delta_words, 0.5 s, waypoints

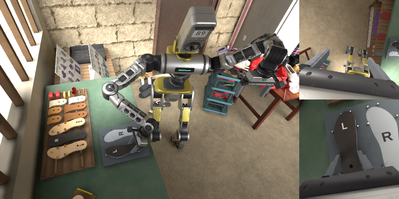R -44 969 531, -48 86 -16, -30 1 95, 50. L 497 557 591, 0 100 0, -100 0 -4, 110. Base. Camera 1787, 5 72 69, 100 -6 0

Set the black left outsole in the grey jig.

R down 5 tipaway 0 open 17 L right 0 B500500500
